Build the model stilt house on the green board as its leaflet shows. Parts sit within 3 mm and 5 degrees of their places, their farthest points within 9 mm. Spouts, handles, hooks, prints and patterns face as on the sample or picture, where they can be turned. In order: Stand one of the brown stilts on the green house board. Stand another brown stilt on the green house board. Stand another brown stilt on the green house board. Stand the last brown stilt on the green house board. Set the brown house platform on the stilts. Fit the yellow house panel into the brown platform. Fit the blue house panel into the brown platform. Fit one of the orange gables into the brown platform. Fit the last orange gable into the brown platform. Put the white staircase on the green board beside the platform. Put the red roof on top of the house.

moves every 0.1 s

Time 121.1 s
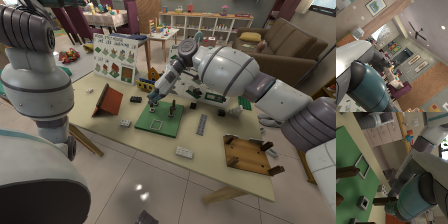C548 R484588351438577513466489407000t521545653i524572655m509555579e594555287 L410505390531497595594517470119t521513652i530370654m506370654e383617302 E534548

R501503500
hold
hold
R500504500
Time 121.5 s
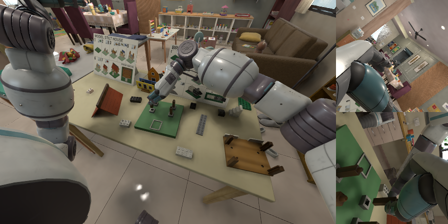C548 R484589351438577514465489407000t521545653i524572655m509555579e594555287 L410505391531496595594517470119t521513652i530370654m506370654e383617302 E534548

R500508500500501501500
R500510500
R500509500
R500506500
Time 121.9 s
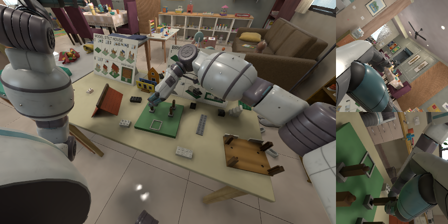C548 R484592351437577515465489407000t521545653i524572655m509555579e594558286 L410505391531496595594517470119t521513652i530370654m506370654e383617302 E534548

hold
hold
R500500500
Rt503515495i502486495m500501499
R500500500499501500500i502485495
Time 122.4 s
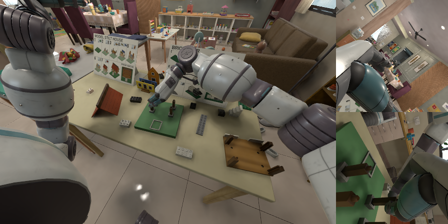C548 R484593351438577515465489407000t521545653i524572655m509556579e594558286 L410505391531496595594517470119t521513652i530370654m506370654e383617302 E534548

Rt503516495
R500501500
hold
R500503500
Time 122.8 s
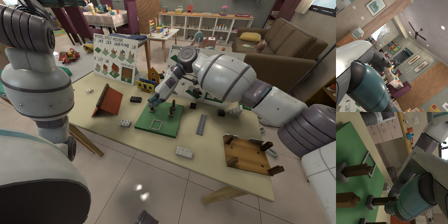C548 R484593351438577515464488408000t522545653i524573655m509556579e594559286 L410505391531496595594517470119t521513652i530370654m506370654e383617302 E534548

R500505500e500501500
R500506500e501501499
R501506500e501501499
R500507500e500503499
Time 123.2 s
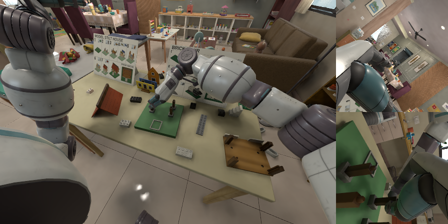C547 R484595351437577515464488408000t521545653i524573655m509556579e594559286 L410505390531496595594517470119t521513652i530370654m506370654e383617302 E534548

R500499500
hold
hold
hold
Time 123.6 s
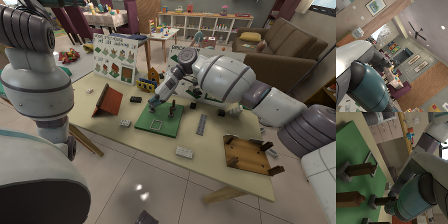C548 R484595351438577515464488408000t522545653i524573655m509556579e594559286 L410505390531496595594517470119t521513652i530370654m506370654e383617302 E534548

hold
R500499500
Rt504522492i504477491
R500501500t504528489i505472488
R500503500t504529488
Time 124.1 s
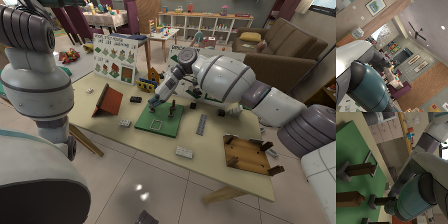C548 R484595351438577515464488408000t522545653i525572655m509556579e594559286 L410505390531496595594517470119t521513652i530370654m506370654e383617302 E534548

R501505500i505471487
R501506500500501500500
R501508501
R500509501
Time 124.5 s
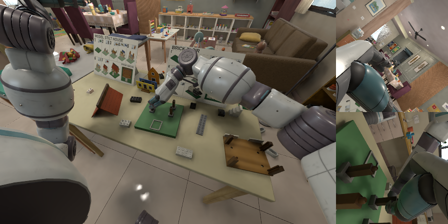C547 R484596351437576515463488408000t520546653i524572655m509556579e594560286 L410505391531496595594517470119t521513652i530370654m506370654e383617302 E534548

R500509501
R500508501
R500507501t507528489
hold
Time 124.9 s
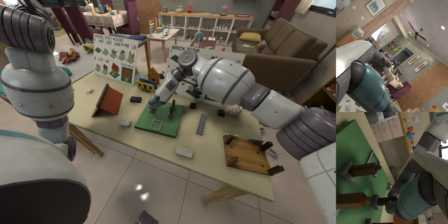C547 R484597351437576515463488408000t520546653i524572655m509556579e594561285 L410505391531496595594517470119t521513652i530370654m506370654e383617302 E534548

hold
hold
R500502501t504516495i503483494
R500500501t500501500i500498500
R500499501t500499500i500501500
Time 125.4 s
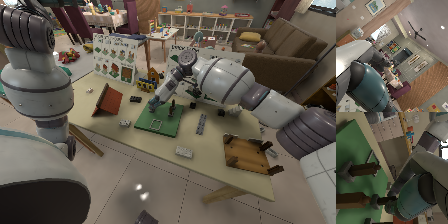C547 R484597351438577515463488408000t521545653i524573655m509556579e594561285 L410505390531496595594517470119t521513652i530370654m506370654e383617302 E534548

hold
Rt500500499i500500499
Rt500500499i500500499
Rt500496500i499504500
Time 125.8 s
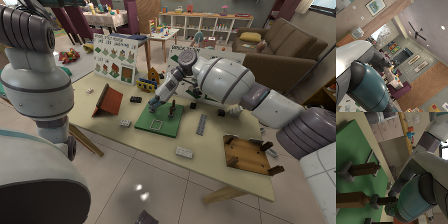C548 R484597351438577515463488408002t520543653i524575655m509556579e594561285 L410505390531496595594517470119t521513652i530370654m506370654e383617302 E534548

Rt500490500i498508500m500498504
Rt501490500i499508500m500499504
Rt501494500i500504500m500499509
R500499500i500501500m500500505
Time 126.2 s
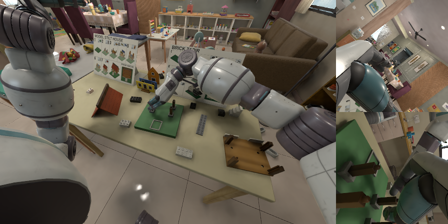C548 R484597351438577515463488408014t521534653i523583655m509554586e594561285 L410505390531496595594517470119t521513652i530370654m506370654e383617302 E534548

R500496500i500499500
R500492500m500500503e501494501
R500486500e502491501
R500482500m500500503e502490501
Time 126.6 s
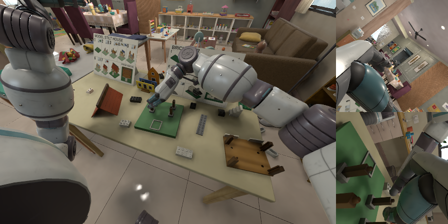C548 R484592351438577515463488408014t521534653i523582655m509554589e595559286 L410505390531496595594517470119t521513652i530370654m506370654e383617302 E534548

R501484500m500500503e501492501
R501490500e501495500
Rm500500503e501498500
hold
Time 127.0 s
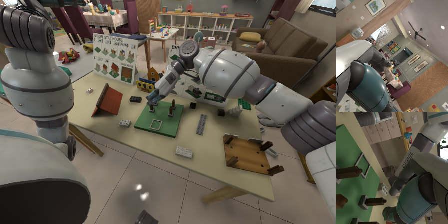C548 R484589351438577515463488408014t521534653i523582655m509554592e595556286 L410505390531496595594517470119t521513652i530370654m506370654e383617302 E534548

hold
hold
R499499500 L500499500
R499495500e494516498 L500496499e516503506
R500489500e487527495 L499491499e531504512
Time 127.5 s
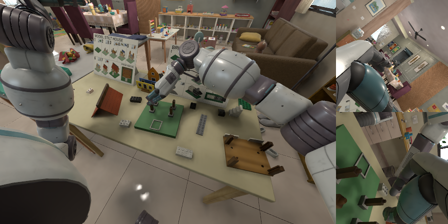C547 R484588351438577515463488408014t521534653i523582655m509554593e594559286 L410504390531496595594517470119t521513652i530370654m506370654e385618303 E534548

R501484500e483526494 L500484499e538499514
R501479501e481515494 L500479500e537492514
R499474500e480507495 L499474499e536486515
R499471500e481502496 L499471499e535481518
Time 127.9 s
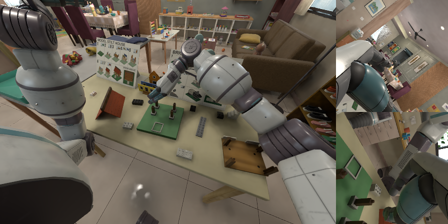C547 R485588353437576515463488408014t521534653i523582655m509554593e588574286 L410504392531496595594517470119t521514652i530370654m506370654e398623310 E534548

R501501501e505492501 L501502502
L501499502
hold
hold
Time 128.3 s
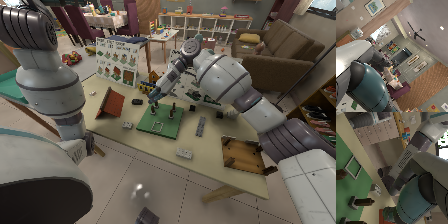C547 R485588353438577515463488408014t521534653i523582655m509554593e589572286 L410504392531496595594517470119t521514652i530370654m506370654e398623310 E534548

hold
B500500502
B500497507
B499492517
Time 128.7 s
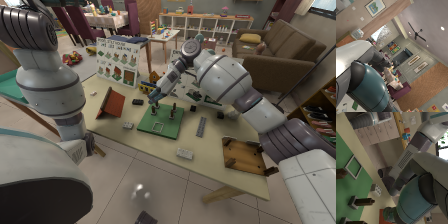C548 R486588353438577515463488408014t521534653i523582655m509554593e589572285 L410505392531496595594517470119t521514652i530370654m506370654e398623309 E534548

B498487528
B498482538
B498477547
B499473557
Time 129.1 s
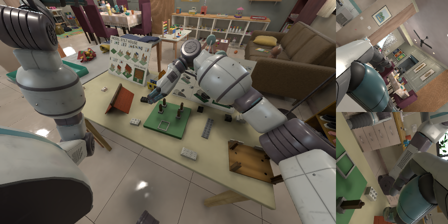C548 R486588353438577515463488408014t521534653i523582655m509554593e589572286 L410505392531496595594517470119t521514652i530370654m506370654e398623309 E534548

B499470565
B498467571
B498464576
L500499499 B498462580
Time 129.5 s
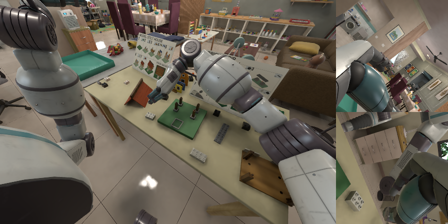C548 R486588353438577515463488408014t521534653i523582655m509554593e589572285 L410505392531496595594517470119t521514652i530370654m506370654e398623309 E534548

B499461583
B499461584
B499461584
B498462582
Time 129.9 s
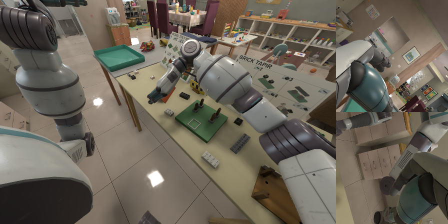C548 R485588353438577515463488408014t521534653i523582655m509554593e587572288 L410504392532496595594517470119t521514652i530370654m506370654e396623306 E534548

B498463579
B498465575
B499467570
B499471562
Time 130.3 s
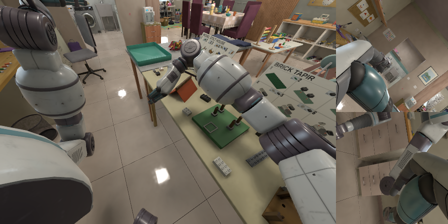C547 R485588353438577515463488408014t521534653i523582655m509554593e588572288 L410504392532496595594517469119t521514652i530370654m506370654e397623307 E534548

B498475554
B498479545
B499484535
B499489525
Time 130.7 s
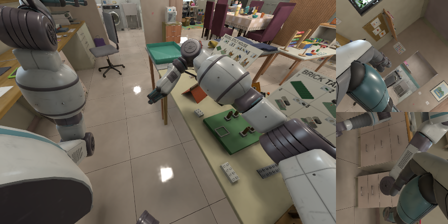C547 R485588353438577515463488408014t521534653i523582655m509554593e589572286 L410504392531496595594517470119t521514652i530370654m506370654e398623310 E534548

B499494514
hold
hold
hold
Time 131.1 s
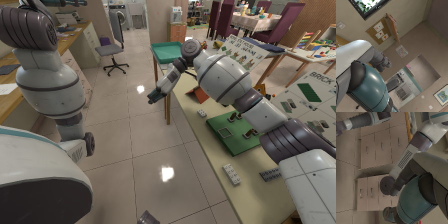C547 R485588353438577515463488408014t521534653i523582655m509554593e589572286 L410504392531496595594517470119t521514652i530370654m506370654e398623310 E534548

hold
hold
hold
R500497500e493508499 L500497500e512500505
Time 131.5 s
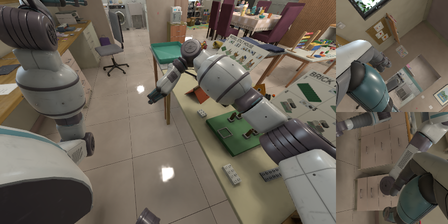C548 R486588353438577515463488408014t521534653i523582655m509554593e589572286 L410504392531496595594517470119t521514652i530370654m506370654e398623310 E534548

R500491500e485514497 L499491499e528498510
R500484500e479512496 L499485499e538493513
R500478500e479504496 L500479499e539486513
R500474500e479497497 L500474499e537480515
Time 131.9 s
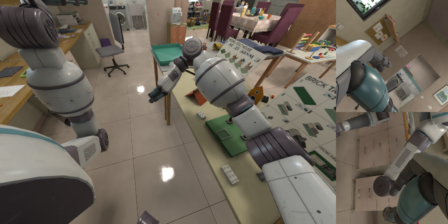C548 R486587354437577515463488408014t521534653i523582655m509554593e582583286 L411504393532496595594517470119t521514652i530370654m506370654e412626316 E534548

R500471501501500499500e481492498 L500471499e533475516
R500473501e484489499 L499473500e528475513
R500476501e487487498 L500476500501500499500e524477508
R500480500e491486497 L500479500e521480504
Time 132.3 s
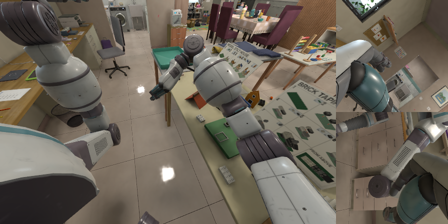C548 R488585356438577515463489408014t521534653i523582655m509554593e577587287 L412502394532496595594517470119t521514652i530370654m506370654e425625323 E534548

R500479500e491485498 L500479500e520479504
R500478500e491484498 L499478500e519477505
R500479500e491484498 L499479500e519478503
R500478500e491483498 L500478500e519476504
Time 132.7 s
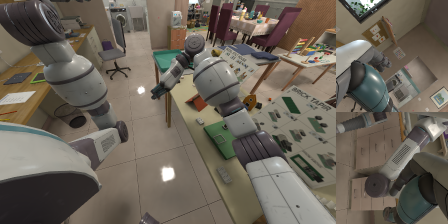C548 R489585358438577515463489408014t521534653i523582655m509554593e574590288 L413502396532495595594517470119t521514652i530370654m506370654e434625327 E534548

R500478500e491483498 L500478500e520476503
R500479500e491482497 L500479500e520476502
R499480500e491482497 L500479500e522475501
R500479500e490481497 L500479500e524475501
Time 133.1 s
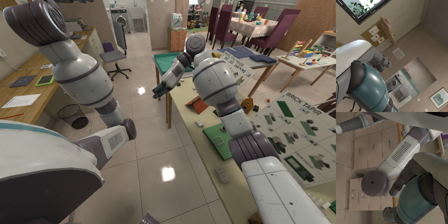C548 R490586360438577515463489408014t521534653i523582655m509554593e572592289 L415502398532495595594517470119t521514652i530370654m506370654e444624330 E534548

R500479500e489482496 L500479500e526474500
R500484500e488484495 L501484501e527476496
R500490500e488487494 L501490501e528481492
R500497500499501500500e490496495 L501497501499500501500e524488494
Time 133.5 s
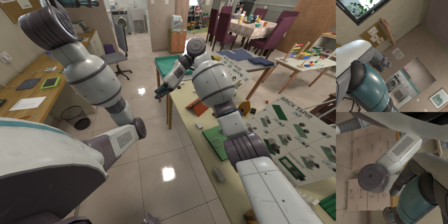C547 R492590363438577515463489408014t521534653i523582655m509554593e569595290 L417506402532496595594517469119t521514652i530370654m506370654e457624332 E534548

R500501500e494502498 L501501501e514495499
R500502500500500500500
hold
hold
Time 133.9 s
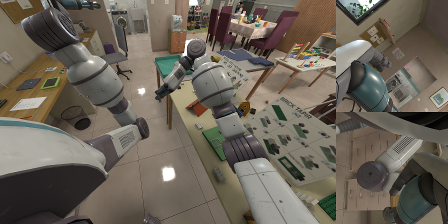C548 R492590363438577515463488408014t521534653i523582655m509554593e567596289 L417507402532497595594517469119t521514652i530370654m506370654e460623331 E534548

R500498500500500500500
E488501
R500499500 L500499500 E463504
E429508
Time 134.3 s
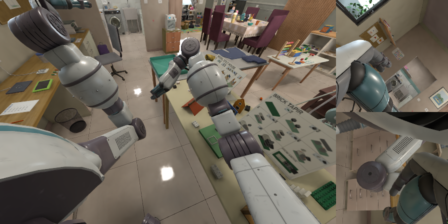C548 R483590362437577510470488405014t521534653i523582655m509554593e563596294 L405507395525496597596517476119t521514652i530370654m506370654e453623328 E530548

E395512
E369516
E353517
E351518
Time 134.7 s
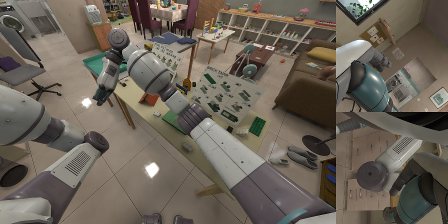C552 R419589335440577477522488403014t521534653i523582655m509554593e522594317 L335506325472496596594517528119t521514652i530370654m506370654e410622291 E499552

E362516
E386513
E419509
hold
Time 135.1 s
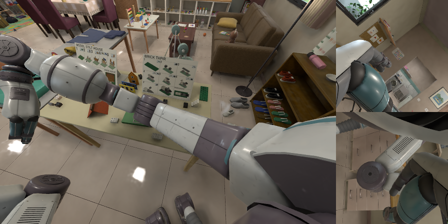C555 R381588288457577453563488423014t521534653i523582655m509554593e482593318 L311505240432496573572517567119t521514652i530370654m506370654e393621244 E472555

hold
hold
hold
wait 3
Lm500501500
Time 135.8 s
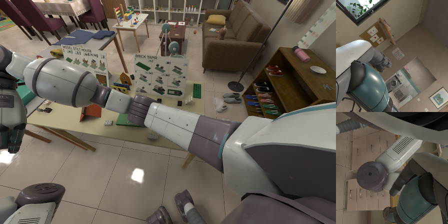C555 R379588282459577451566488426014t521534653i523582655m509554593e478593317 L311504232429496570569517570119t521514652i530370654m506370654e393621239 E470555

Li498500500m500515501
Li495500500m500553484
Li493500499m502569455
Li494500499m503553446
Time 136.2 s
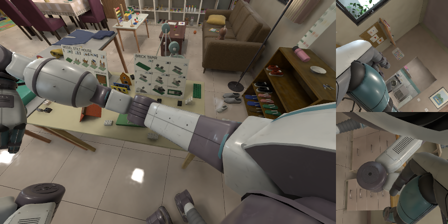C555 R379588282459577451566488426014t521534653i523582655m509554593e478593317 L311504232429496570569517570091t521514652i524371653m507435624e393621239 E470555

Lm502522461
hold
Lm500502492
Lm500500494
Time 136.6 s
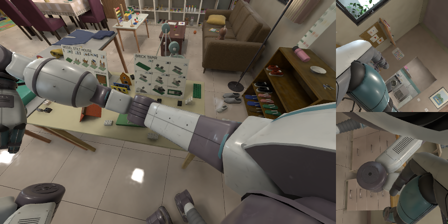C555 R379588282459577451566488426014t521534653i523582655m509554593e478593317 L311504232429496570569517570085t522514652i522371653m508446597e393621239 E470555

hold
Lt500499500i500507502
Lt500496501i500512502
Lt500493501i500514501
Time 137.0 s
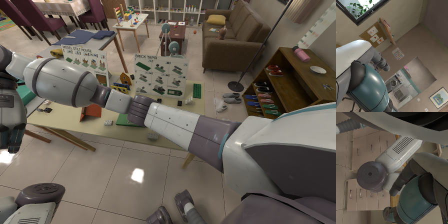C555 R379588282459577451566488426014t521534653i523582655m509554593e478593317 L311504232429496570569517570078t522511652i522380655m508446593e393621239 E470555

Lt500491501i500512500
Lt500489500i500510500
Lt500489500i500510500
Lt500489500i500510500
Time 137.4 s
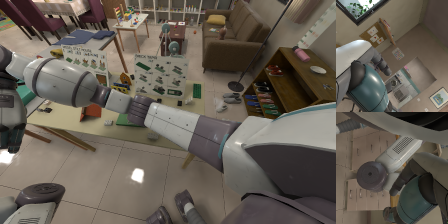C555 R379588282459577451566488426014t521534653i523582655m509554593e478593317 L311504232429496570569517570057t522498653i522394654m508446593e393621239 E470555

Lt500490500i500511500
Lt500489500i500511500
Lt499489500i500511500
Lt500489500i501511500
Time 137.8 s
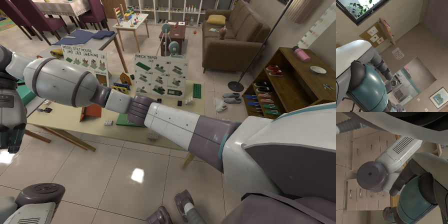C555 R379588282459577451566488426014t521534653i523582655m509554593e478593317 L311504232429496570569517570037t521484653i522408654m508446593e393621239 E470555

Lt500489500i501511500
Lt500490500i500504500
Lt500490500i500504500
Lt500490500i500503500
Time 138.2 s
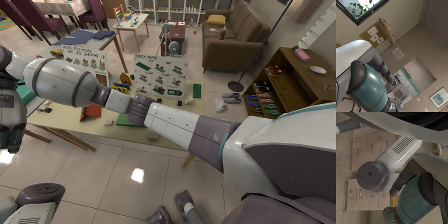C555 R379588282459577451566488426014t521534653i523582655m509554593e478593317 L311504232429496570569517570021t521472653i523415655m508446593e393621239 E470555

Lt501497499i501507499
Lt500501500i499500500
Lt500499500i500500501
Lt500496500i500503500
Lt501484497i502516496m500500497
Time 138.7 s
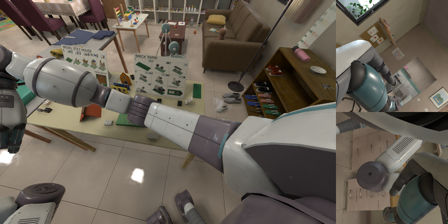C555 R379588282459577451566488426014t521534653i523582655m509554593e478593317 L311504232429496570569517570016t522468653i523418655m508446593e393621239 E470555

Lt500499500i500499500m500500501
Lt499502501i499494501m500500501
hold
hold
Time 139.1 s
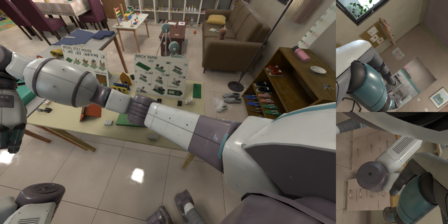C555 R379588282459577451566488426014t521534653i523582655m509554593e478593317 L311504232429496570569517570013t521466653i523419655m508446593e393621239 E470555

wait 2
R501500502
R502501504501501500500
R503501506501502499500
R504502507501502499500e506498508
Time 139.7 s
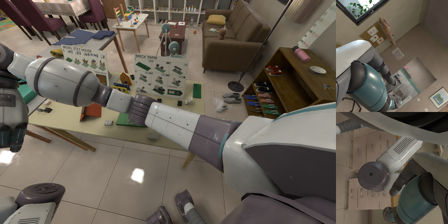C555 R380588284459577452565489425014t521534653i523582655m509554593e479594318 L311504232429496570569517570014t521466653i523418655m508446593e393621239 E470555

R505502509502502499500e508496511
R506502511502502499500e509496512
R507502512502503499500e510497512
R508503514502503498500e512498513
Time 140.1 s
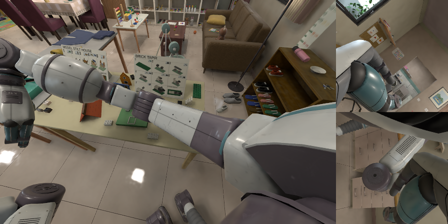C555 R382589288458579456563490423014t521534653i523582655m509554593e483592323 L311505232429496570569517570014t521466653i523418655m508446593e393621239 E470555

R510503515503503498500e513497515
R511504517503504498500e516496516
R512503518503504498500e517495517
R514503520504504498500e519494518
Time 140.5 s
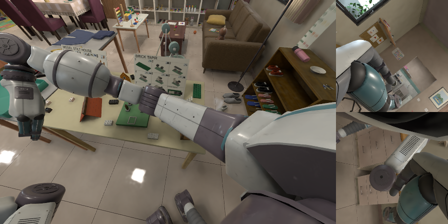C555 R386590295458582461558491419014t521534653i523582655m509554593e489591329 L311504232429496570569517570014t521466653i523418655m508446593e393621239 E470555

R515504521504505498500e521494520
R516503522504506497500e522492520
R518504522504506497500e524492520
R519504523504506497500e526491521
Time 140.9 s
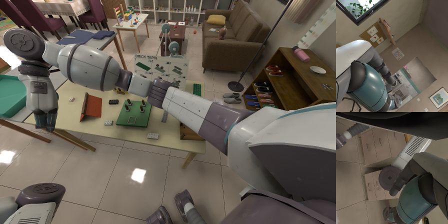C555 R392592303459586469552494415014t521534653i523582655m509554593e498588337 L311505232429496570569517570014t521466653i523418655m508446593e393621239 E470555

R521504524504506497500e528490522
R523505525503506496500e529490521
R525504526504506496500e531488521
R526504526504507496500e533487521
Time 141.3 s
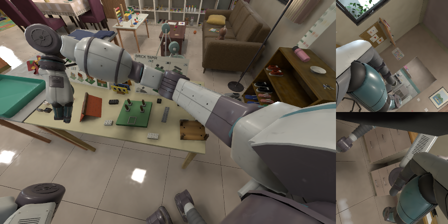C555 R401594314460589477544497410014t521534653i523582655m509554593e510584346 L311504232429496570569517570014t521466653i523418655m508446593e393621239 E470555

R528504525504507496500e535486520
R530503526503508496500e537486519
R532504526503508496500e539484518
R533504525503508495500e540484517
